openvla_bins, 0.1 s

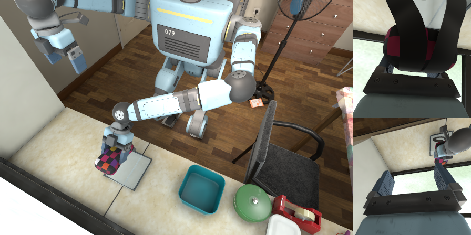R -339 -172 565, -3 60 80, 91 35 -23, 94. L -236 142 691, -29 92 27, 90 36 -24, 69. Camera 771, 3 -60 -80

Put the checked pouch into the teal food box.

128 128 128 128 128 128 255 145 130 120 125 127 129 176
